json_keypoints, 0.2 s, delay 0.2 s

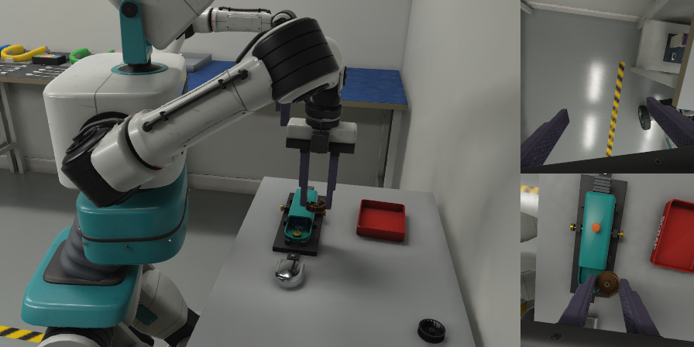R 403 -30 914, -1 0 -100, 96 -27 -1, 40. L 388 454 941, 0 0 -100, 0 -100 0, 128. Base. Camera 224 -868 1373, 7 90 -43, 100 -7 1
{"right": {"points": [404.7, -29.7, 1033.8, 374.7, -21.5, 914.1, 432.2, -37.7, 913.5]}, "left": {"points": [387.5, 454.1, 1060.6, 387.7, 380.2, 940.5, 387.5, 528.2, 940.6]}, "base": [0.0, 0.0, 0.000]}

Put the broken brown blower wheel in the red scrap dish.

{"right": {"points": [487.0, -3.9, 1033.7, 463.7, 2.9, 913.7, 509.8, -10.1, 913.6]}, "left": {"points": [387.3, 454.2, 1060.1, 387.4, 380.2, 940.1, 387.2, 528.2, 940.1]}, "base": [-0.2, 0.0, 0.000]}
